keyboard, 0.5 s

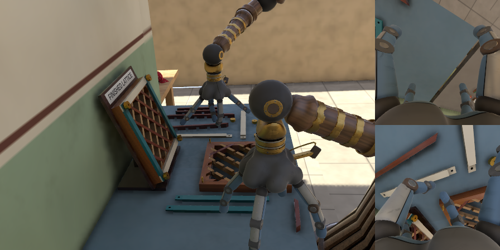R 65 629 1386, -1 100 -1, 26 0 -97, 20, tips 0 -20 179, 146 0 158, 0 20 178, -146 0 158. L 136 543 641, 0 100 0, 89 0 -46, 195, tips 0 110 179, 110 0 179, 0 -110 179, -110 0 179. Base. Camera 713, -4 42 91, 100 9 0

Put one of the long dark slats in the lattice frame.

R> a79 f5 w79 e15 l1 x1
